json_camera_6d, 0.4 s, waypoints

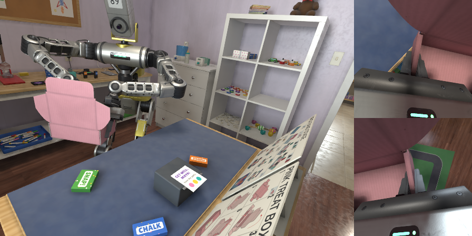R -513 39 801, -16 97 -19, -99 -15 7, 9. L -306 71 786, -16 97 -19, -99 -15 7, 9. Base. Camera 494, 11 -91 -41
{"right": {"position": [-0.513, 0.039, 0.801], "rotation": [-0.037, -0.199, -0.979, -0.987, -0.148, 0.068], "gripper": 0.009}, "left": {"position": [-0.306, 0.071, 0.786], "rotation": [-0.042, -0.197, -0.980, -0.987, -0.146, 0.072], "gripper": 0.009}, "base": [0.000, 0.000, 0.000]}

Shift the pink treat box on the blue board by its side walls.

{"right": {"position": [-0.511, 0.039, 0.801], "rotation": [-0.033, -0.199, -0.980, -0.987, -0.149, 0.064], "gripper": 0.007}, "left": {"position": [-0.304, 0.071, 0.786], "rotation": [-0.043, -0.197, -0.980, -0.986, -0.147, 0.072], "gripper": 0.007}, "base": [0.050, 0.000, 0.001]}
